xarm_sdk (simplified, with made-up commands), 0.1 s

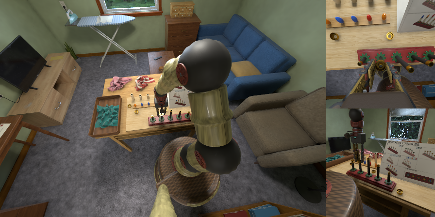R 419 -20 156, 0 0 -100, -34 -94 0, 34. Camera 35 161 926, 46 -24 -85, -45 -89 0
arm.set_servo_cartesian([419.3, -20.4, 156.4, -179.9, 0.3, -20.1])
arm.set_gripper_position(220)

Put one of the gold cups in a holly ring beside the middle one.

arm.set_servo_cartesian([419.9, -20.8, 118.9, -179.9, 0.1, -20.1])
arm.set_gripper_position(153)
